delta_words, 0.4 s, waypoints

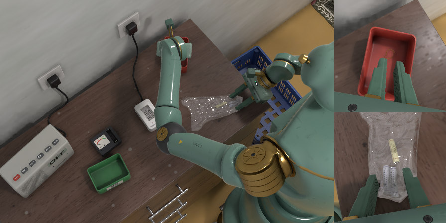R 197 1726 733, -69 67 -29, -39 0 92, 37. L -11 1652 899, 3 87 50, 100 1 -8, 12. Camera 2502, -2 93 37, 100 2 0

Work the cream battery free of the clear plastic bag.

R right 1 down 2 near 2 ccw 3 open 1 L right 20 up 2 near 27 tipaway 1 cw 6 tipright 1
